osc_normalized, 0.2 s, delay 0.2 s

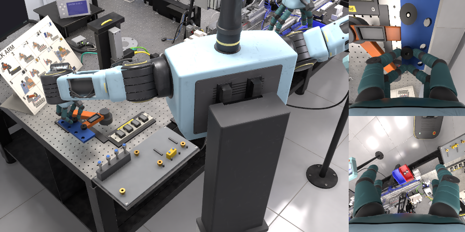R 290 -347 497, 0 0 -100, 0 100 0, 112, tips 19 -66 131, 19 66 131, -19 66 131, -19 -66 131. L 504 440 113, -1 0 -100, -51 86 0, 18, tips 19 17 130, 19 -17 131, -19 -6 127, -19 7 127. Base. Camera -758 396 1180, 71 -22 -67, -30 -95 0

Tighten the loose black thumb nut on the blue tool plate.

[0.000, 0.000, 0.000, 0.000, 0.000, 0.000, -1.00, 0.000, 0.000, 0.000, 0.000, 0.000, 0.000, 0.000, 0.000, 0.000, 0.000, 0.000, 0.000, -0.019, -0.048, 0.000, -0.013, 0.006, -0.674, 0.94, 0.000, 0.000, 0.000, 0.000, 0.000, 0.000, 0.000, 0.000, 0.000, 0.000, 0.000, 0.000, 0.000, 0.000, 0.000]
